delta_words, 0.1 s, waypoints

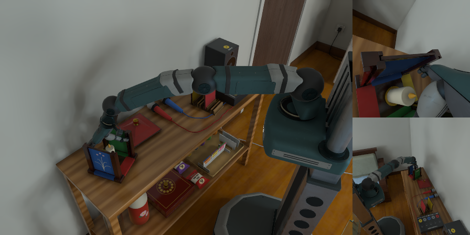R -289 947 838, 28 95 14, -94 30 -17, 96, tips 14 -35 107, 22 130 107, 4 130 108. Camera 1052, -1 68 73, 100 1 0

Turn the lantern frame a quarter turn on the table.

R left 2 near 5 tipaway 5 ccw 16t493498498i505504497m500500500
